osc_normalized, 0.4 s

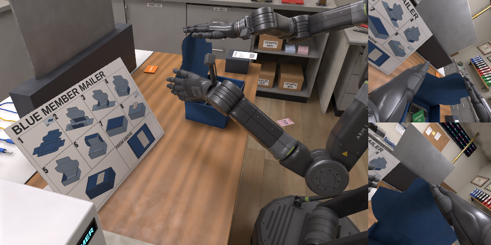R 559 73 238, 47 4 -88, 88 8 47, 30, tips 55 104 74, 27 144 97, 5 154 102, -18 145 98, -40 124 84. L 513 214 221, 29 -95 -8, -89 -30 33, 30, tips 55 -104 74, 27 -144 97, 4 -153 102, -17 -145 97, -40 -123 85. Base. Camera 142 959 637, 40 -70 -59, -87 -49 0

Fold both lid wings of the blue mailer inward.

[-0.150, -0.015, -0.034, 0.000, 0.000, 0.000, 0.38, 0.000, 0.000, 0.000, 0.006, 0.008, -0.001, 0.000, 0.000, 0.000, -0.003, 0.000, -0.008, 0.000, 0.000, 0.000, -0.002, -0.001, 0.001, 0.000, 0.000, 0.000, 0.39, 0.000, 0.000, 0.000, 0.000, 0.000, 0.000, 0.000, 0.000, 0.000, 0.000, 0.000, 0.000, 0.000, 0.000, 0.000, 0.000, 0.000, 0.000]
